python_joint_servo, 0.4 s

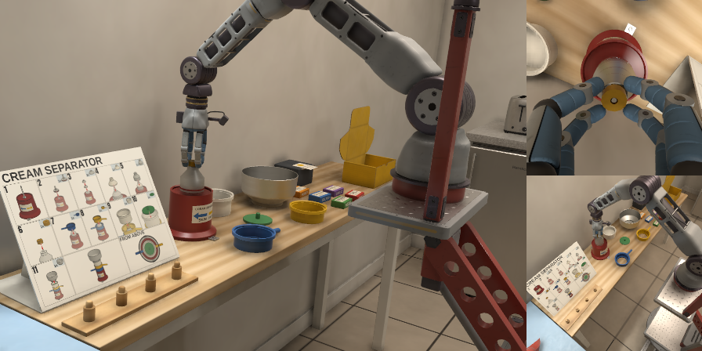R joints 0 52 82 0 46 -118, 822 1 211, 1 0 -100, -47 88 0, 21, tips 18 -18 147, 18 19 147, -18 18 147, -18 -18 147. Torso joints 582. Base. Camera -212 1382 624, 49 -84 -25, -85 -52 8
arm.servo_j([0.000, 0.907, 1.425, 0.002, 0.803, -2.058])
arm.gripper.move(0.021)
arm.move_thumb(0.018, -0.018, 0.147)
arm.move_index(0.018, 0.019, 0.147)
arm.move_middle(-0.018, 0.018, 0.147)
arm.move_ring(-0.018, -0.018, 0.147)
torso.move(0.582)
base.move(0.000, 0.000, 0.000)

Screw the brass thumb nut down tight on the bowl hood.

arm.servo_j([0.001, 0.909, 1.418, 0.006, 0.812, -2.858])
arm.gripper.move(0.010)
arm.move_thumb(0.018, -0.013, 0.147)
arm.move_index(0.018, 0.014, 0.147)
arm.move_middle(-0.018, 0.012, 0.147)
arm.move_ring(-0.018, -0.013, 0.147)
